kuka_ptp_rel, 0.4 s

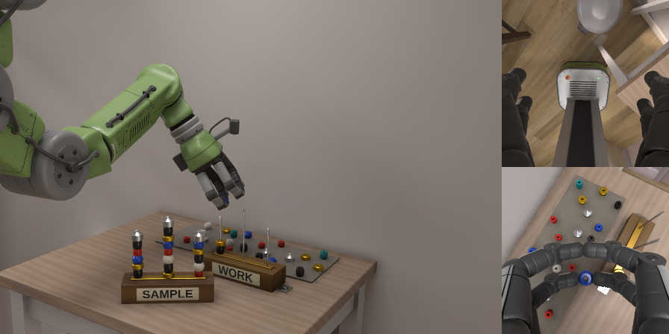R joints 34 -25 65 71 109 117 -70, 355 -540 941, -11 -55 -83, -98 20 0, 0, tips 18 -8 131, 18 4 130, -18 14 130, -18 -15 130. L joints -29 -13 87 38 120 148 -121, 459 -10 987, 0 0 -100, 0 -100 0, 126, tips 18 74 147, 18 -74 147, -18 -74 147, -18 74 147. Torso joints 743. Base. Camera -658 -377 1253, 96 -18 -23, -18 -98 3

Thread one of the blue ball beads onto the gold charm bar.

R: PTP_REL {A1 0.94, A2 -0.45, A3 6.18, A4 -6.55, A5 -17.12, A6 19.53, A7 6.01}
R: GRIP(0.6)
L: PTP_REL {A1 -0.01, A2 0.05, A3 -0.03, A4 -0.03, A5 0.00, A6 0.00, A7 0.01}
